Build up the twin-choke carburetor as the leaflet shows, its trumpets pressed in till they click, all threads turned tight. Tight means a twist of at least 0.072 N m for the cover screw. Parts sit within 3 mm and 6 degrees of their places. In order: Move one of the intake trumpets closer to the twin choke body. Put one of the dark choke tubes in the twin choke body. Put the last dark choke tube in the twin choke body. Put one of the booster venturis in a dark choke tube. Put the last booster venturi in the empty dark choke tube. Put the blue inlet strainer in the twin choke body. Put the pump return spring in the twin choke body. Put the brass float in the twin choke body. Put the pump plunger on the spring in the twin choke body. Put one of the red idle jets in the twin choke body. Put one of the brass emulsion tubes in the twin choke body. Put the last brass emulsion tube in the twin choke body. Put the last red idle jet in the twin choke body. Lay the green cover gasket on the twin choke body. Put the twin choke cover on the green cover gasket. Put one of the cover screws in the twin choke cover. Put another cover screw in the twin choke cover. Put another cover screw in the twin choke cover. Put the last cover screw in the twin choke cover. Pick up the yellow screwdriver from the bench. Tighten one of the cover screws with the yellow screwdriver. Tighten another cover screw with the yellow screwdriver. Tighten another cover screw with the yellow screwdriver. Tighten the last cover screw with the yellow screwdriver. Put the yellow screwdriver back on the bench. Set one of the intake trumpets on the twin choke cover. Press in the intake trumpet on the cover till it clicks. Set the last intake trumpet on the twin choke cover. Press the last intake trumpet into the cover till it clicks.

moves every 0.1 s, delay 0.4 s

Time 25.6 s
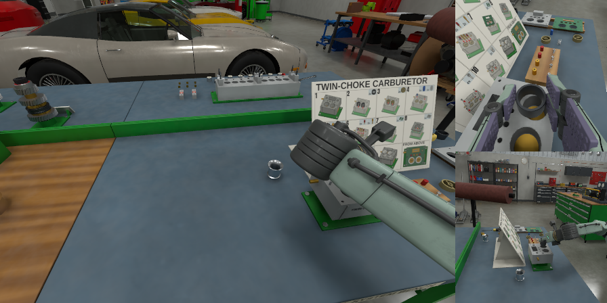C539 R582579328577554535541500409039e583559231 E485539

R501501499500500501500e500505502
R502501498e502511500
R502503498
R501505499
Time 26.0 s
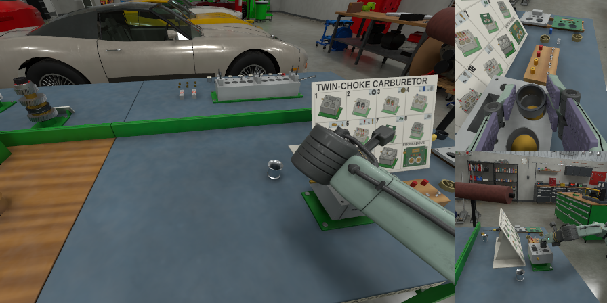C539 R583579328577554535541500409039e583561232 E485539

R500506500
R500506500
R500506500
R500505500
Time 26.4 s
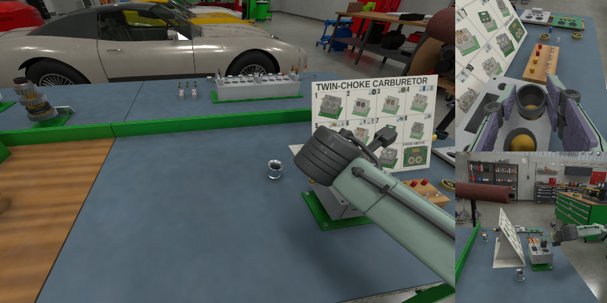C539 R583580328576554535541500409039e584564231 E485539

R500503500
hold
hold
R500500500500500500513
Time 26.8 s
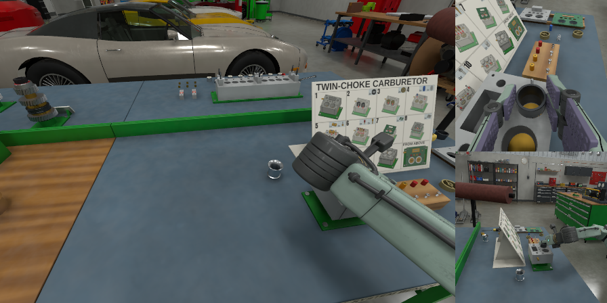C539 R583583328576554535541500409039e584565231 E485539

hold
hold
hold
R500499500
R500494500
